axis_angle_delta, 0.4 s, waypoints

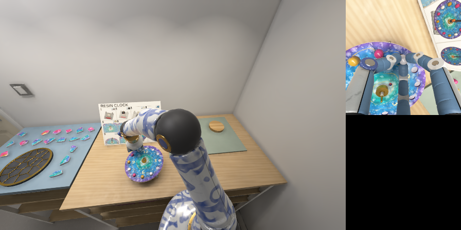R 461 317 98, 28 8 -96, 51 -86 8, 10, tips 0 -13 146, 12 6 146, -11 7 147. Base. Camera 25 143 705, 77 -8 -64, -10 -99 0

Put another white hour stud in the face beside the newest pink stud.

position: -0.1 -0.2 -0.5; rotation: 0.63 -0.29 -0.72 0.1; gripper: 0.0; thumb: 0.0 1.0 -0.5; index: -1.3 -0.8 -0.8; middle: 1.4 -0.9 -0.8
base: 0.0 0.0 0.0
